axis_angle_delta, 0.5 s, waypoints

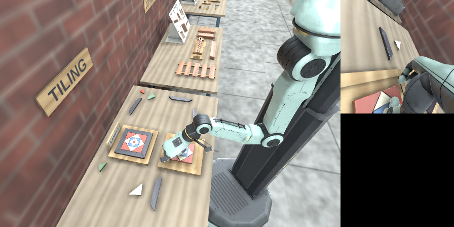R 451 -165 25, -1 -24 -97, 100 -4 0, 24, tips 22 26 129, 22 85 131, 8 53 80, -13 50 72. Base. Camera 712 267 894, -34 -59 -74, -87 50 0

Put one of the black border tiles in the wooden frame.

position: -0.2 -6.5 4.1; rotation: -0.13 -0.51 -0.85 19.0; gripper: 1.9; thumb: 0.0 0.3 -0.1; index: 0.0 -0.2 0.0; middle: 0.0 0.0 0.9; ring: 0.0 -0.1 0.8
base: 0.0 0.0 0.0
